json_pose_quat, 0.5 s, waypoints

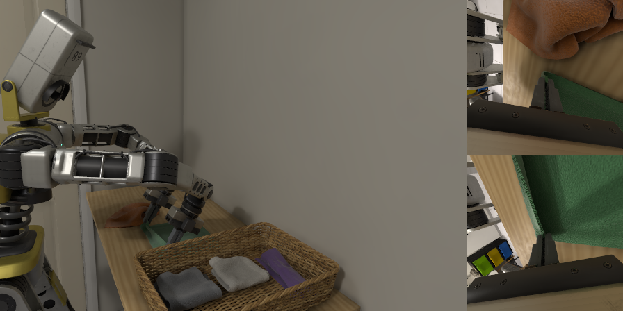R 402 -133 35, -51 -3 -86, 85 6 -52, 3. L 374 99 36, -51 -4 -86, 85 6 -52, 4. Base. Camera 180 -1028 532, 43 88 -21, 90 -43 4
{"right": {"position": [0.402, -0.133, 0.035], "rotation": [0.184, -0.657, -0.705, 0.194], "gripper": 0.003}, "left": {"position": [0.374, 0.099, 0.036], "rotation": [0.180, -0.656, -0.706, 0.198], "gripper": 0.004}, "base": [0.000, 0.000, 0.000]}

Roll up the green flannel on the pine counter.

{"right": {"position": [0.406, -0.134, 0.032], "rotation": [0.198, -0.652, -0.701, 0.209], "gripper": 0.018}, "left": {"position": [0.378, 0.098, 0.032], "rotation": [0.195, -0.652, -0.703, 0.209], "gripper": 0.018}}
